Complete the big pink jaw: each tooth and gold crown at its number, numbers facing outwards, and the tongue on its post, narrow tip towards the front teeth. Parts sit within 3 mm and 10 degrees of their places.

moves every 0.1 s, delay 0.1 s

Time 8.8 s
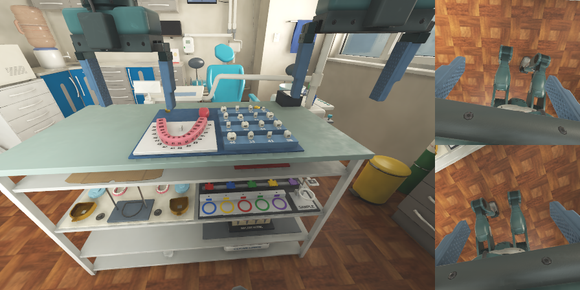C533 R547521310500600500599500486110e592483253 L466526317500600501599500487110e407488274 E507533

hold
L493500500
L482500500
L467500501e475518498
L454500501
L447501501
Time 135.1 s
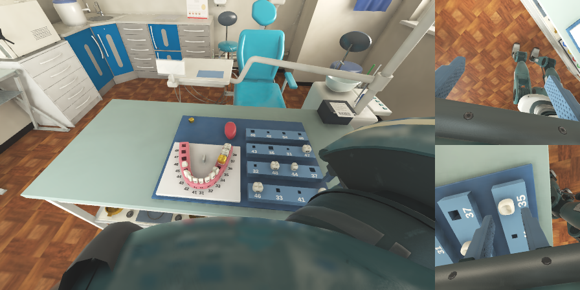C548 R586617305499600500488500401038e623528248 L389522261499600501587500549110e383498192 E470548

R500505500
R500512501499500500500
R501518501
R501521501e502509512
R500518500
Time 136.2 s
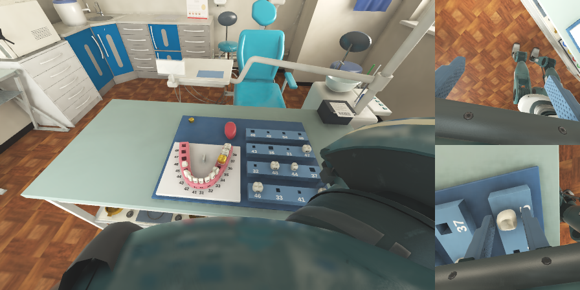C548 R586627305499600499488499401038e624531255 L389522261499600501587500549110e383498193 E470548

R500500500
hold
hold
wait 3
R500490500
R499478501500499500500
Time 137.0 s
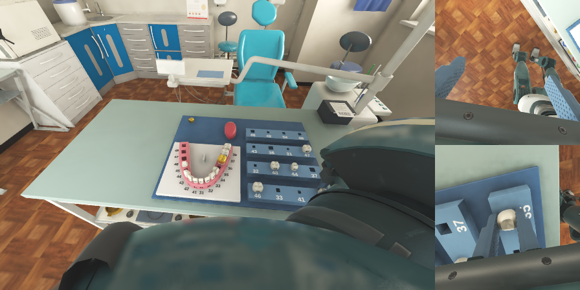C548 R586627305499600499488499401024e624531255 L389522261499600501587500549110e383498193 E470548

R497466504500496500500
R493459510500491500500e499494491
R481465518500486500500e501503513
R467476525500483500500e503509538
R457489526500481500500e501513555
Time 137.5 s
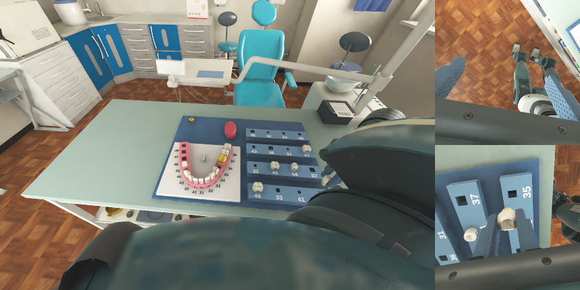C548 R583610309499600500501500400024e624529253 L389522261499600501587500549110e383498193 E470548

R453497522500481500500e496515561
R450500517500481500500e492516561
R449500512500482501500
R448500507500481501500
R447499503501481500500
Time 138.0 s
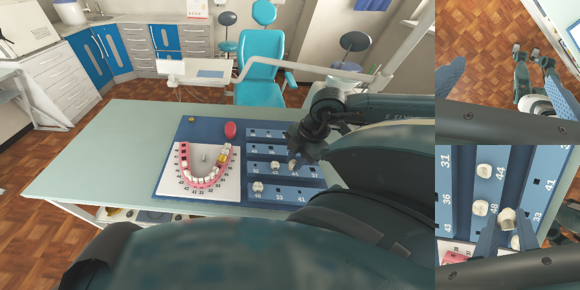C548 R558607320500600499535499406024e621536284 L389521261499600501587500549110e383498193 E470548

R447500500500481500500
R448500500500482501500
R449500505500482501500e457510549
R449499511500481500500e454510545
R449499514500481500500e453510539
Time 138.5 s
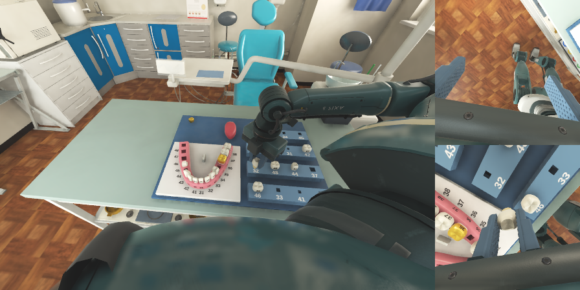C548 R530607322500600500566500425024e603544314 L389521261499600501587500549110e383498193 E470548

R451502513500482500500e454509532
R455508512501482500500e457508525
R461515511501483501500e461509518
R476520506500490501500
R491520502
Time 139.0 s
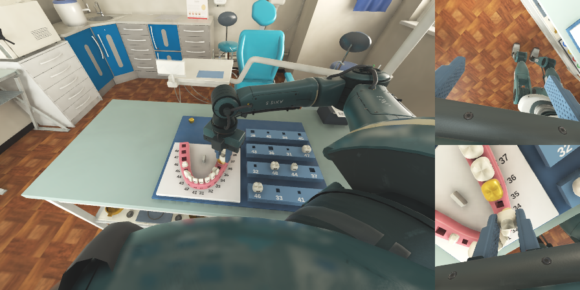C548 R505610330501600500587499451024e579550331 L389522261499600501587500549110e383498192 E470548

R500513500
R501505500
hold
hold
R501501500
R501503500500499500500
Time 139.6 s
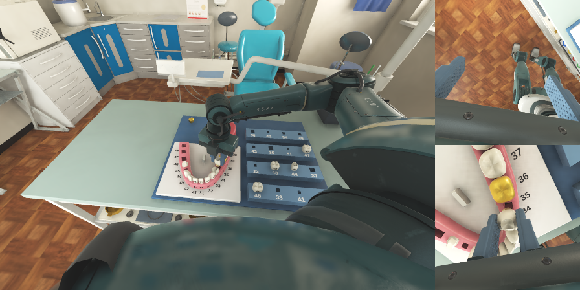C548 R503616330501600500589500454024e576552332 L389522261499600501587500549110e383498193 E470548

R501505501
R500506501
R500506500
R500505500
R500505500
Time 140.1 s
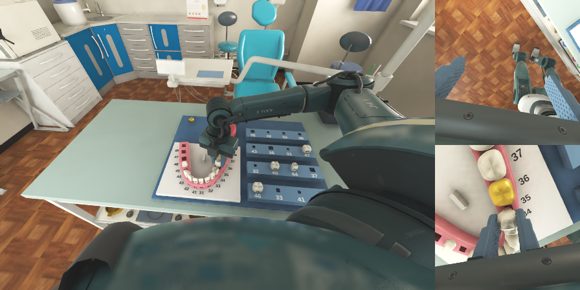C548 R503618331501600500589500454024e576553331 L389522261499600501587500549110e383498193 E470548

R500506500
R500506500
R500506500
R500506500
R500506500
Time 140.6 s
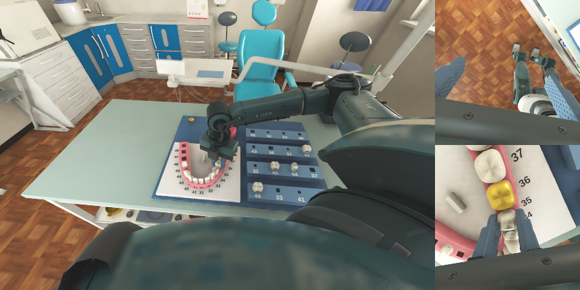C548 R503621331501600500589500454024e576554331 L389522261499600501587500549110e383498193 E470548

R500504500
R500502500
hold
hold
R500500500500500500510
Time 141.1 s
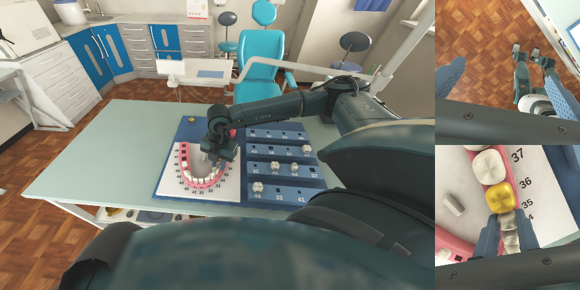C548 R503623331501600500589500454024e576555331 L389522261499600501587500549110e383498193 E470548

R500500500500500500509
hold
hold
hold
R500493500
R500483500500500500518
